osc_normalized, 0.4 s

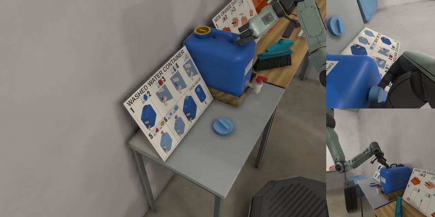R 592 -59 297, 71 11 -70, -15 99 0, 16, tips 20 33 149, 20 81 150, 8 54 75, -13 52 67. Camera -21 787 935, 59 -38 -71, -62 -77 -10

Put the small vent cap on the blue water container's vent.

[0.002, 0.007, 0.003, 0.017, 0.375, -0.569, 0.99, 0.000, 0.000, 0.000, 0.000, 0.000, 0.000, 0.000, 0.000, 0.000, 0.000, 0.000, 0.000]
